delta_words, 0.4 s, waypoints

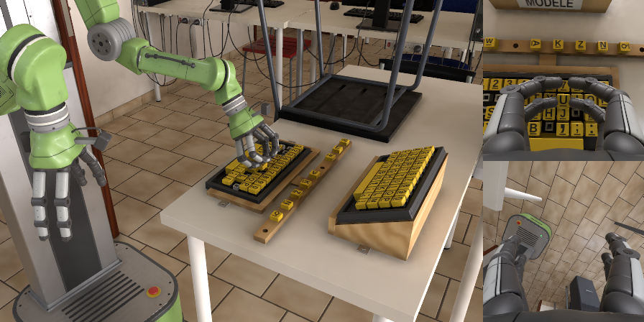R -298 443 621, 2 100 1, -11 1 -99, 126, tips 18 -74 147, 18 74 147, -18 74 147, -18 -74 147. L 44 592 986, 48 82 -31, -54 0 -84, 6, tips 18 13 129, 18 -9 129, -18 -16 132, -18 17 132. Base. Camera 653, -2 51 86, 100 4 0

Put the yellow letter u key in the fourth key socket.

R right 0 tipaway 0 L right 1 down 10 tipaway 1 ccw 1 close 5t500484490i500522484m500530477r500470477 B500500500
